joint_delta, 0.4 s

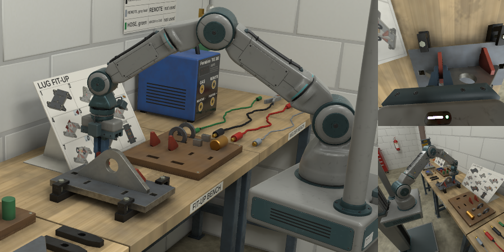R joints -29 51 -6 75 6 54 -77, 623 271 910, 0 0 -100, -99 -15 0, 9. Torso joints 549. Base. Camera -546 1505 1524, 55 -78 -29, -80 -59 6

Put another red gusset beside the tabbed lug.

R497507501499500495503491 B500500500
